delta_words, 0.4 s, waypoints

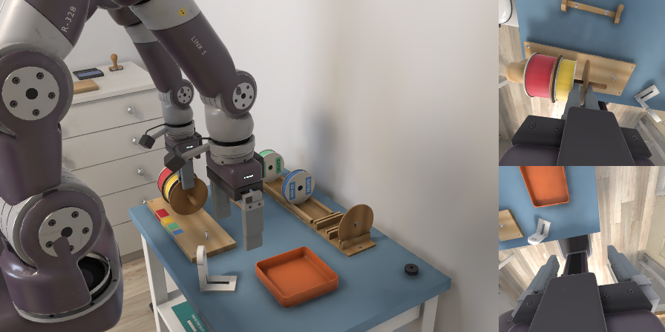R -40 438 687, 0 100 0, 49 0 -87, 94. L -177 556 1073, 0 100 0, 50 -1 -87, 12. Base. Camera 681, -2 44 90, 100 5 0

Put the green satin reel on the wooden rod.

R right 0 L right 14 up 21 away 9 tipaway 0 B500500500
